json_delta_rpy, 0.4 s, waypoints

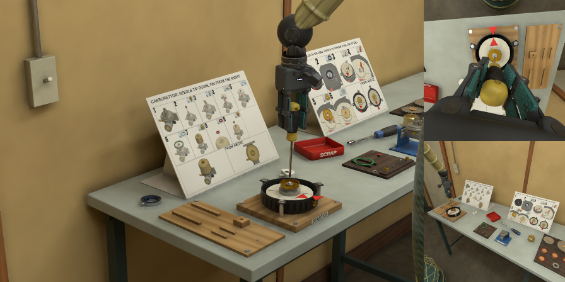R 614 -155 248, 0 -1 -100, 43 90 -1, 30. Camera -315 1297 809, 60 -73 -34, -77 -63 -1

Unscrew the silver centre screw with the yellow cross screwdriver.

{"arm": {"position": {"x": -0.3, "y": 0.6, "z": -5.9}, "rotation": {"roll": 0.1, "pitch": -0.2, "yaw": -1.9}, "grip": 0.00}}
